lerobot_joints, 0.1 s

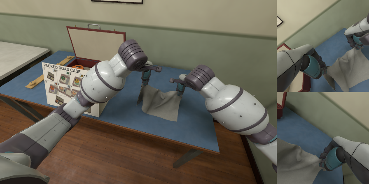R joints 65 38 -50 117 27 -90 55, 696 -112 155, 3 -1 -100, 100 -1 3, 0, tips 21 46 154, 31 63 155, 4 58 153. L joints 60 29 -34 126 28 -106 44, 643 99 240, 2 0 -100, -100 7 -2, 0, tips 24 -48 153, 31 -59 154, 11 -62 155. Torso joints 494. Base. Head 15 48. Camera 183 20 659, 65 17 -74, 25 -97 0
{"right_j1.pos": 64.8, "right_j2.pos": 37.7, "right_j3.pos": -49.9, "right_j4.pos": 117.4, "right_j5.pos": 26.8, "right_j6.pos": -90.3, "right_j7.pos": 55.4, "right_grip.pos": 0, "right_thumb_x.pos": 21.5, "right_thumb_y.pos": 46.1, "right_thumb_z.pos": 153.8, "right_index_x.pos": 31.4, "right_index_y.pos": 62.9, "right_index_z.pos": 155.0, "right_middle_x.pos": 4.4, "right_middle_y.pos": 57.5, "right_middle_z.pos": 152.9, "left_j1.pos": 60.1, "left_j2.pos": 29.3, "left_j3.pos": -34.4, "left_j4.pos": 126.4, "left_j5.pos": 27.5, "left_j6.pos": -106.1, "left_j7.pos": 43.8, "left_grip.pos": 0, "left_thumb_x.pos": 23.7, "left_thumb_y.pos": -48.1, "left_thumb_z.pos": 153.0, "left_index_x.pos": 30.5, "left_index_y.pos": -59.4, "left_index_z.pos": 153.9, "left_middle_x.pos": 10.6, "left_middle_y.pos": -61.5, "left_middle_z.pos": 155.4, "t1.pos": 494.0, "forward.pos": 0.0, "left.pos": 0.0, "turn_left.pos": 0.0, "pan.pos": 14.5, "tilt.pos": 47.5}

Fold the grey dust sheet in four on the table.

{"right_j1.pos": 66.5, "right_j2.pos": 39.1, "right_j3.pos": -47.9, "right_j4.pos": 120.4, "right_j5.pos": 29.8, "right_j6.pos": -94.9, "right_j7.pos": 56.2, "right_grip.pos": 0, "right_thumb_x.pos": 26.3, "right_thumb_y.pos": 84.9, "right_thumb_z.pos": 135.4, "right_index_x.pos": 27.5, "right_index_y.pos": 36.7, "right_index_z.pos": 142.0, "right_middle_x.pos": 6.7, "right_middle_y.pos": 48.1, "right_middle_z.pos": 147.3, "left_j1.pos": 60.1, "left_j2.pos": 29.3, "left_j3.pos": -34.5, "left_j4.pos": 126.4, "left_j5.pos": 27.5, "left_j6.pos": -106.2, "left_j7.pos": 43.8, "left_grip.pos": 0, "left_thumb_x.pos": 25.9, "left_thumb_y.pos": -83.0, "left_thumb_z.pos": 136.8, "left_index_x.pos": 27.9, "left_index_y.pos": -36.6, "left_index_z.pos": 142.3, "left_middle_x.pos": 6.7, "left_middle_y.pos": -48.0, "left_middle_z.pos": 148.0, "t1.pos": 493.8, "forward.pos": 0.1, "left.pos": 0.2, "turn_left.pos": 0.0, "pan.pos": 14.5, "tilt.pos": 47.5}
